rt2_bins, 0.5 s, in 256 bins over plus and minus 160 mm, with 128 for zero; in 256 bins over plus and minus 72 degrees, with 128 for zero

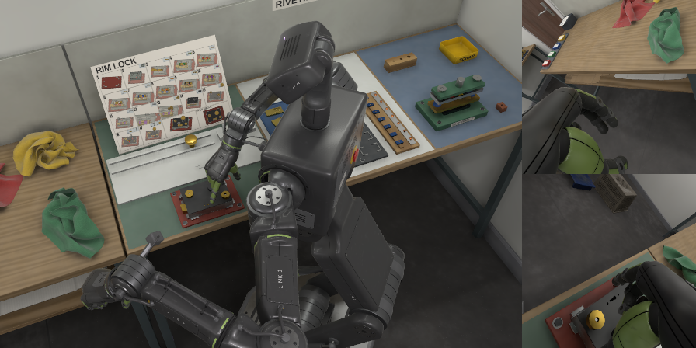R 293 -27 896, 0 0 -100, 29 96 0, 71, tips 15 -11 123, 16 106 124, 6 43 78, -10 40 66, -21 39 60. L 300 484 1101, 0 -1 -100, -100 0 0, 36, tips 15 -21 125, 24 -72 126, 6 -72 126, -10 -40 66, -22 -39 60. Base. Camera -233 861 2169, 27 -59 -76, -92 -39 -2

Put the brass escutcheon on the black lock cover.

0 135 109 131 127 129 139 132 129 141 128 127 113 126 128 128 128 128 128 128 128 128 128 128 128 128 128 128 128 158 128 128 128 128 128 128 128 128 128 128 128 128 128 128 128 128 128 128
